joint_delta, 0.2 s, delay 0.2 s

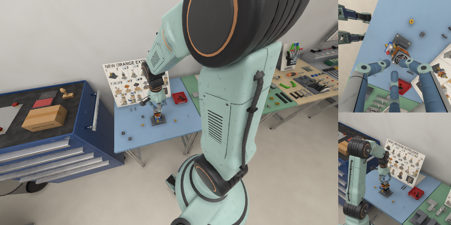R joints 6 8 121 1 43 15, 378 -40 159, 1 0 -100, 93 -38 1, 23, tips 0 -19 147, 16 10 147, -17 10 147. Torso joints 287. Base. Camera 28 165 678, 45 -36 -82, -63 -77 0

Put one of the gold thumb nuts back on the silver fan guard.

R584497564519442259499i500500500m500500500 B500500500
